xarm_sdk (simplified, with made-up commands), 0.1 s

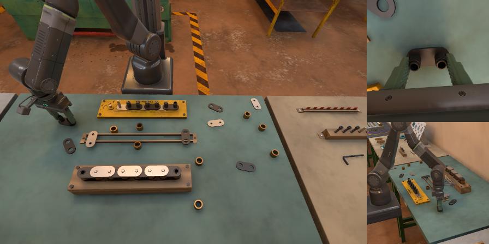R 383 -299 31, 0 0 -100, -25 -97 0, 57. Base. Camera 837 140 626, -60 5 -80, 2 100 5
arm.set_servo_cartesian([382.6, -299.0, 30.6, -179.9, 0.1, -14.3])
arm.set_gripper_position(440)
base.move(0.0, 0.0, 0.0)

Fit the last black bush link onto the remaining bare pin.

arm.set_servo_cartesian([380.4, -292.5, 57.7, -179.9, 0.2, -13.8])
arm.set_gripper_position(363)
base.move(-0.1, -0.1, 0.0)
